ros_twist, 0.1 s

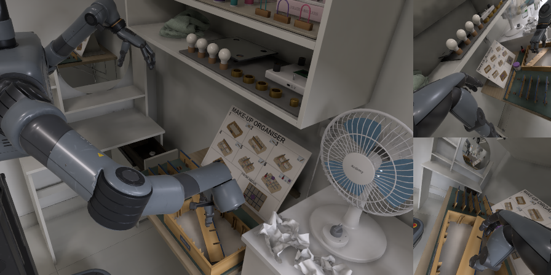R 517 -230 903, -5 12 -99, 28 96 10, 60, tips 17 8 124, 27 85 125, 6 85 125, -13 40 67. L 430 302 1213, 0 0 -100, -92 39 0, 96, tips 17 13 122, 29 -106 123, 6 -107 125, -18 -107 121. Base. Camera 178 -910 1669, 36 76 -54, 92 -39 6

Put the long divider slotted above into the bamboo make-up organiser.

right_twist: {linear: {x: 0.007, y: 0.002, z: 0.002}, angular: {x: -0.01, y: 0.09, z: -0.73}}
right_gripper: {position: 0.061}
right_thumb: {thumb_x: 0.000, thumb_y: 0.000, thumb_z: 0.000}
right_index: {index_x: 0.000, index_y: 0.000, index_z: 0.000}
right_middle: {middle_x: 0.000, middle_y: 0.000, middle_z: 0.000}
right_ring: {ring_x: 0.000, ring_y: 0.000, ring_z: 0.000}
left_twist: {linear: {x: 0.000, y: 0.000, z: 0.000}, angular: {x: 0.00, y: 0.00, z: 0.00}}
left_gripper: {position: 0.096}
left_thumb: {thumb_x: 0.000, thumb_y: 0.000, thumb_z: 0.000}
left_index: {index_x: 0.000, index_y: 0.000, index_z: 0.000}
left_middle: {middle_x: 0.000, middle_y: 0.000, middle_z: 0.000}
left_ring: {ring_x: 0.000, ring_y: 0.000, ring_z: 0.000}
cmd_vel: {linear: {x: 0.000, y: 0.000}, angular: {z: 0.00}}
